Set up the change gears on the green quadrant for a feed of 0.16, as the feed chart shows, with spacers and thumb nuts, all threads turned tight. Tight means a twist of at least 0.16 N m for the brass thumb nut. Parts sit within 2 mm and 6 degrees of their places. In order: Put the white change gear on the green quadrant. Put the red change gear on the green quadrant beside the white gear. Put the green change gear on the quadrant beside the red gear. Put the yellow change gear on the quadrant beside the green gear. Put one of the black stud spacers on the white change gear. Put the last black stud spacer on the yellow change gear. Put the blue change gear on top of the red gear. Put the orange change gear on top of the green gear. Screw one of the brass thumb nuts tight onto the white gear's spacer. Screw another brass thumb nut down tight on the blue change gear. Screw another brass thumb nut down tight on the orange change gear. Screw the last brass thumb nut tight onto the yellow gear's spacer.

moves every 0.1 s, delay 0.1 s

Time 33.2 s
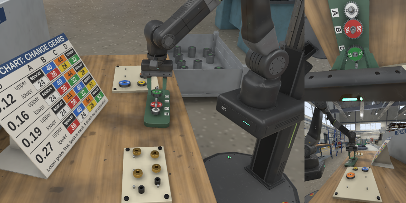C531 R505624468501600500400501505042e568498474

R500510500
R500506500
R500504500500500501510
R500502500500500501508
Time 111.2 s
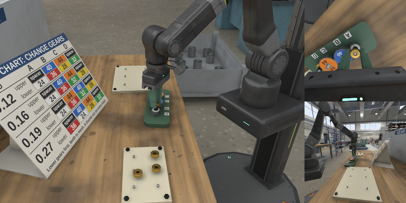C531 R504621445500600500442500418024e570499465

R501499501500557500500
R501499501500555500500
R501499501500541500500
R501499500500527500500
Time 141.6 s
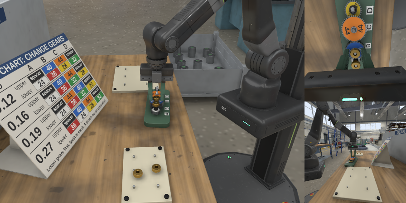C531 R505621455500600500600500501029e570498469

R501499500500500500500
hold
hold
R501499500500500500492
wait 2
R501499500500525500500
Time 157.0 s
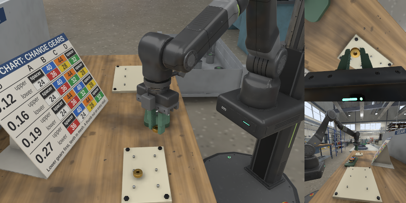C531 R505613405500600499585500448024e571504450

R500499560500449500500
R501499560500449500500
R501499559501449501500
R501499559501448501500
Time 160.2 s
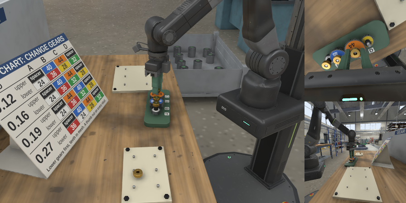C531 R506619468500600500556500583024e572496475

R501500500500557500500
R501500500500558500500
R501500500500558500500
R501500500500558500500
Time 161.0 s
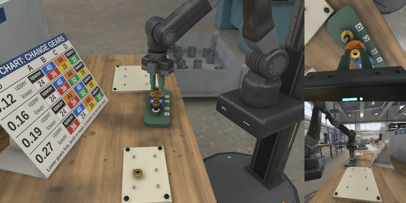C531 R505619468500600500571500430024e572496475

R501500500500558500500
R502500500500558500500
R501500500500558500500
R501500500500558500500
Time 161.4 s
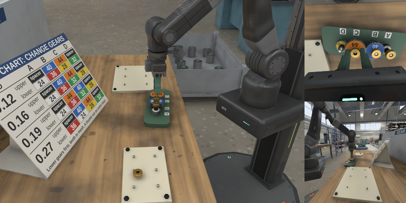C531 R505619468500600500490500400024e572496475

R501500500500558500500
R501500500500558500500
R501500500500558500500
R501500500500558500500
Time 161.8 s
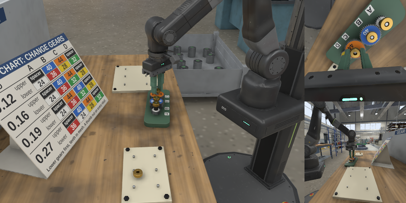C531 R505619468500600500417500444024e572496475

R501500500500558500500
R501500500500558500500
R501500500500558500500
R501500500500558500500
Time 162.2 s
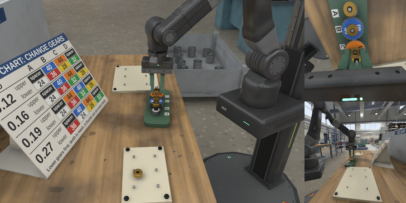C531 R505619468500600500404500529024e572496475

R501500500500558500500
R501500500500554500510
R501500500500533500506
R501500500500511500500
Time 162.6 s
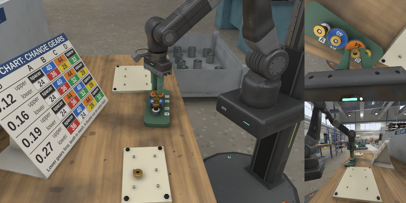C531 R506619468500600500445500584024e572497475

hold
hold
hold
R501499500500496500500
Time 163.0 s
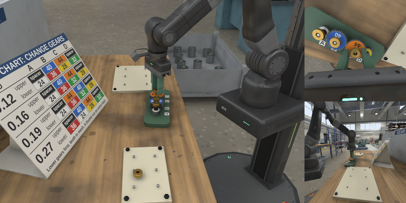C531 R506620468500600500449500586030e571497475

R501499500500476500500
R501499500500454500500
R501500500500444500500
R501500500500442500500
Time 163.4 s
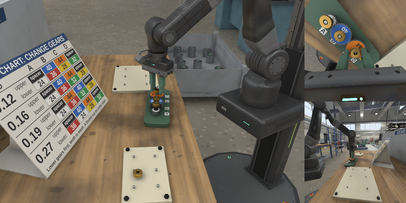C531 R506620468500600500410500544030e572497475

R501499500500442500500
R501499500499442500500
R501500500499442500500
R500500501500442500500
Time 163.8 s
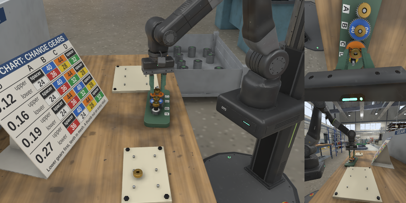C531 R506620468500600500409500458030e572496475

R501499500500442500500
R501499500500442500500
R501499500500442500500
R501500500500443500500
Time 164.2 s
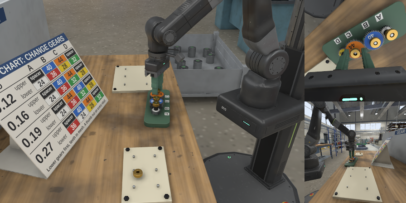C531 R506620468500600500475500403030e572496475

R501500500500443500500
R501500500500442500500
R500499500500442500500
R500499500500442500500
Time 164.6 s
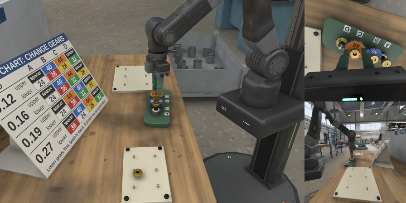C531 R506620468500600500559500419030e571497475

R501499501500442500500
R501499501500442500500
R501499500500442501500
R501500500500442501500
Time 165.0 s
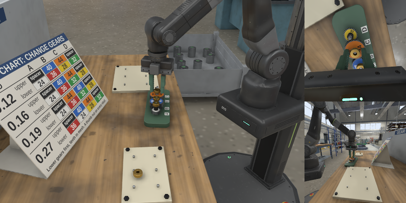C531 R506620468500600500600500495030e572496475

R501500500500442500500
R501500500500443500500
R501499500500443500500
R501499500500446500486
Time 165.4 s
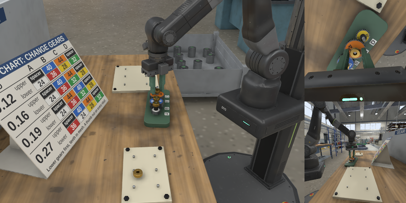C531 R506620468500600500568500573030e572496475

R500499500500466500500
hold
hold
hold
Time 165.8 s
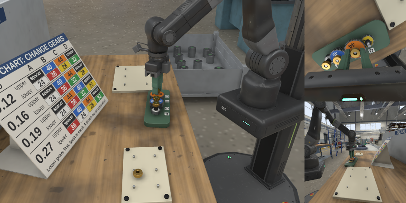C531 R506620468500600500543500590024e572497475

hold
R501500500500500500492
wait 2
R501500500500524500500
R501500500500549500500
R501500500500557500500
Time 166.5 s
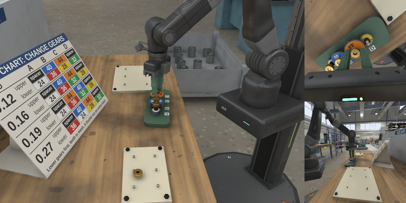C531 R506620468500600500573500569024e571497475

R501500500500558500500
R501500500500558500500
R501500500500558500500
R501500500500558500500
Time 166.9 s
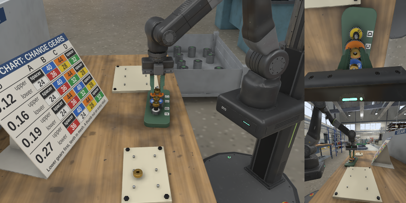C531 R505620468500600500599500488024e571497475

R501500500500558500500
R502500500500558500500
R502500500500558500500
R502500500500558500500
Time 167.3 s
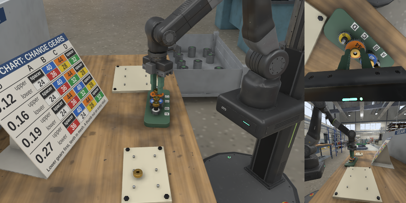C531 R505620468500600500553500415024e572496475

R502500500500558500500
R502500500500558500500
R502500500500557500500
R502500500500557500500
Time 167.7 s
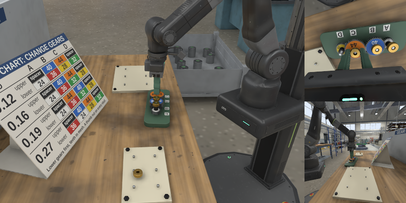C531 R505620468500600500469500405024e572496475

R502500500500558500500
R502500500500558500500
R502500500500558500500
R502500500500558500500
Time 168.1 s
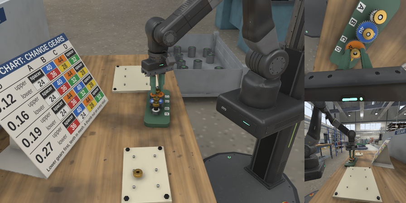C531 R505620468500600500407500464024e572496475

R502500500500558500500
R501500499500558500500
R501500499500558500500
R501500500499558500500
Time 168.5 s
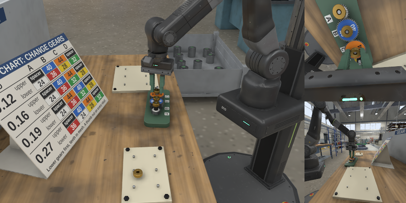C531 R506620468500600501413500549024e571497475

R501500500499554500510
R501500500500533500506
R501500500500511500500
hold
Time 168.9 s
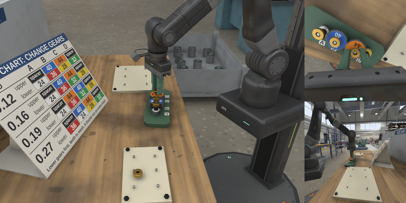C531 R506620468500600500449500586024e571497475

R501500500500500500500
hold
R501499500500496500500
R501499500500475500500
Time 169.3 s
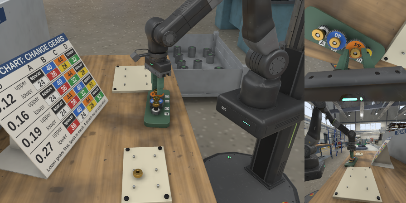C531 R506620468500600500447500585030e571497475

R501499500500454500500
R501499500500444500500
R501499500500442500500
R501500500500442500500
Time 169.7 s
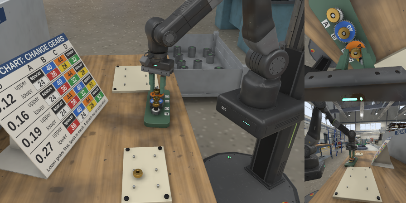C531 R506620468500600500403500523030e572497475

R500500500500442500500
R500500500500442500500
R501499500500442500500
R501499500500442500500
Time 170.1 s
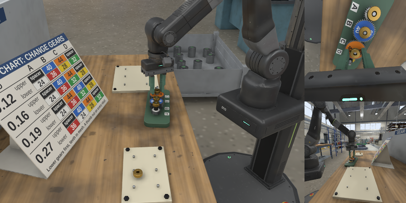C531 R506620468500600500421500439030e571497475

R501499500500443500500
R501500501500443500500
R501500501500442500500
R501499500500442499500
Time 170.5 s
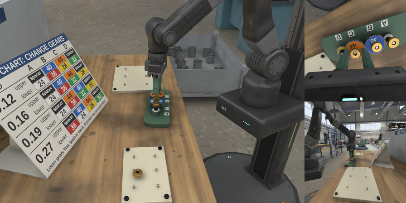C531 R506620468500600500497500400030e572497475

R501499500500442499500
R501500500500442500500
R501500500500442501500
R501499500500442500500
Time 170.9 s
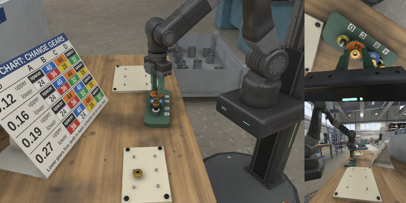C531 R506620468500600500568500426030e571497475

R501499500500442500500
R500499500500442500500
R500499500500443500500
R501500500500443500500
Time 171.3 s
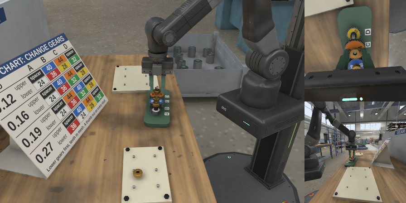C531 R506620468500600500599500516030e571497475

R501500500500442500500
R501499500500442500500
R501499500500446500487
R501499500500467500500
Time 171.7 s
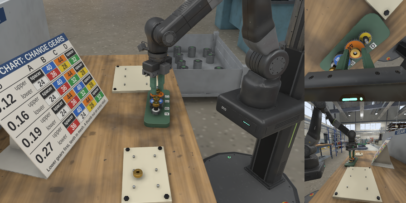C531 R506620468500600500552499585030e571497475

R501499501500489501500
hold
R501500500500500500500
hold
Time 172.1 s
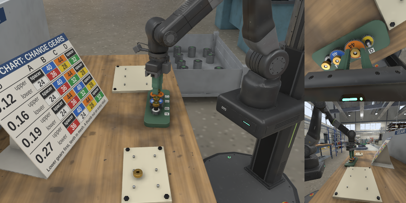C531 R506620468500600501543500590024e572497475

hold
R501500500500500500492
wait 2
R501500500500524500500
R501500500500549500500
R501500500500557500500
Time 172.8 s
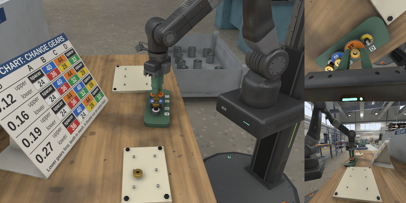C531 R506620468500600500573500569023e572497475

R501500500500558500500
R501500501500558500500
R501500501500558500500
R501500501500558500500
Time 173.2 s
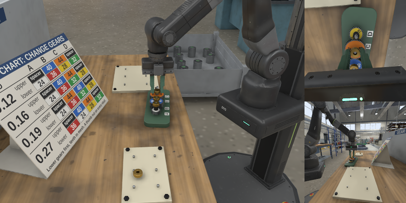C531 R505620468500600500599500488023e571497475

R501500501500558500500
R502500500500558500500
R502500500500558500500
R502500500500558500500
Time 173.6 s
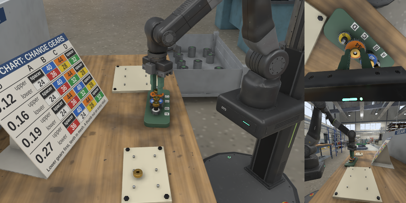C531 R505620468500600500553500415023e571497475

R502500500500558500500
R502500500500558500500
R502500500500558500500
R502500500500558500500
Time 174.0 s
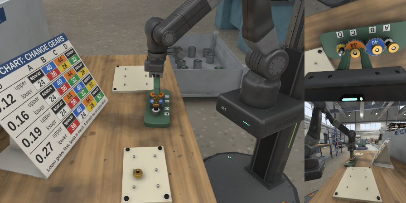C531 R505620468500600500468500405023e571497475

R502500500500558500500
R502500500500558500500
R502500499500557500500
R502500499500557500500
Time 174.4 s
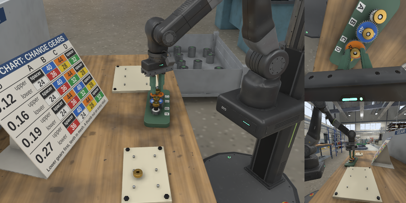C531 R505620468500600500407500464023e571497475

R502500499500558500500
R502500499500558500500
R501500499500558500500
R501500499500558500500
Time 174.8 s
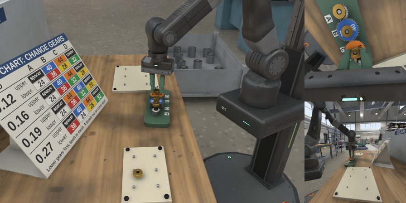C531 R506620468500600500413500549023e571497475

R501500499500554500510
R501500499500533500506
R501500499500511500500
R501500499500502500500
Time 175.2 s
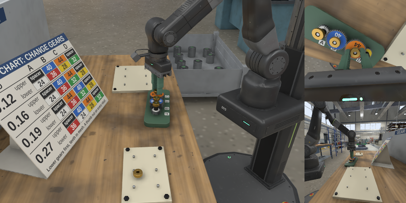C531 R506620468500600500449500586023e571497475

hold
hold
R501499501500495500500
R501499501500475500500
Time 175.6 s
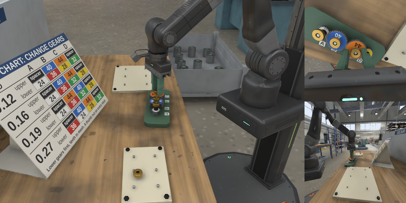C531 R506620468500600500447500585029e571497475

R500499500500454500500
R500500500500444500500
R501500500500442500500
R501499500500442500500
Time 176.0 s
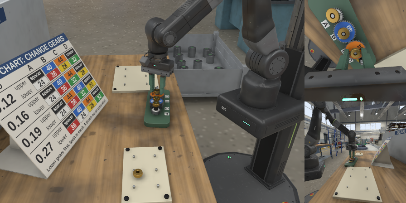C531 R506620468500600500403500523029e571497475

R501499500500442500500
R501499500500442500500
R501500500500442500500
R501500500500442499500
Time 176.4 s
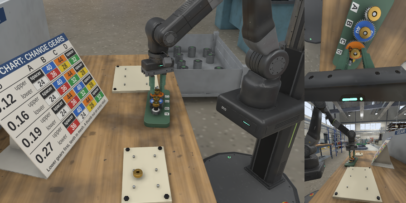C531 R506620468500600500421500439029e571497475

R501500501500442499500
R501499501500443500500
R501499500500443500500
R501499499500442500500
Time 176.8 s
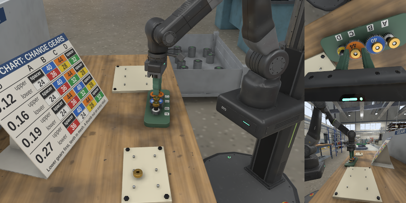C531 R506620468500600500496500400029e571497475

R500500500500442500500
R500499500500442500500
R501499500500442500500
R501499500500442500500
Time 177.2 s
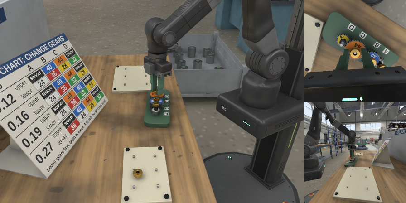C531 R506620468500600500575500434029e571497475

R501500500500442500500
R501500500500442500500
R501499501500442500500
R501499501500443500500
